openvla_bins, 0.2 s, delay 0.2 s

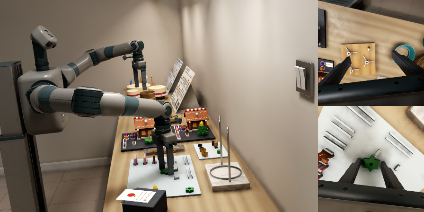R 31 266 1560, 8 97 23, 49 16 -86, 62. L -116 -122 2358, 8 97 23, -40 -18 90, 128. Base. Camera 643, -8 -97 -23

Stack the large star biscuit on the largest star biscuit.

128 128 128 128 128 128 117 128 128 128 128 128 128 255 128 128 128
